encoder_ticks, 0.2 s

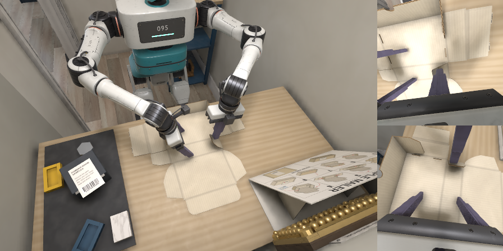R joints 94 19 -98 63 -65 70 -51, 575 -20 18, 0 42 -91, 100 1 0, 110. L joints 98 18 -94 62 -81 85 -137, 598 103 54, 8 -10 -99, 1 99 -10, 0. Torso joints 228. Base. Camera 938 -168 751, -50 21 -84, 31 95 6
3118,2260,936,2766,1311,2842,1473,110,3168,2258,973,2753,1126,3014,490,0,228,0,0,2048

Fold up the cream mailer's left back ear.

3139,2278,935,2812,1303,2840,1514,70,3226,2286,981,2832,1127,3058,542,40,227,0,0,2048
